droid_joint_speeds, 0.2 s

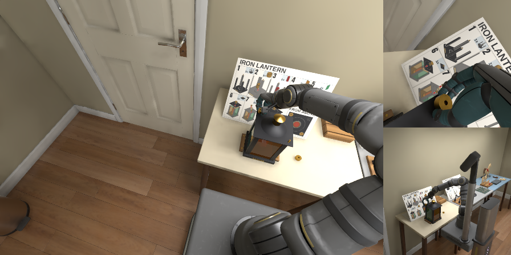R joints 54 32 62 110 -33 22 0, 527 31 192, -2 -1 -100, 93 38 -2, 19, tips 11 23 104, 20 54 105, 5 55 105. Torso joints 568. Base. Head 16 56. Camera 7 178 748, 54 15 -83, 28 -96 0

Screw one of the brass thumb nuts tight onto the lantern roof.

[-1.98, -0.57, -1.85, 0.08, -0.95, 0.21, 2.88, 0.97, 0.007, 0.022, -0.007, -0.001, -0.010, -0.003, -0.004, -0.012, -0.004, -0.001, 0.000, 0.000, 0.00, 0.00, 0.00]
